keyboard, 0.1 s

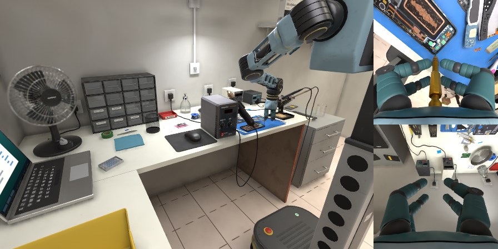R 588 43 1202, -26 82 51, -89 0 -45, 30, tips 18 -23 131, 19 23 131, -19 23 131, -19 -23 131. L 475 426 1046, 0 100 0, 34 0 94, 12, tips 19 14 109, 19 -14 109, -19 -14 109, -19 14 109. Base. Camera 1214, -1 39 92, 100 2 0

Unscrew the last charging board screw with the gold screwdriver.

L> a4 s3 e13
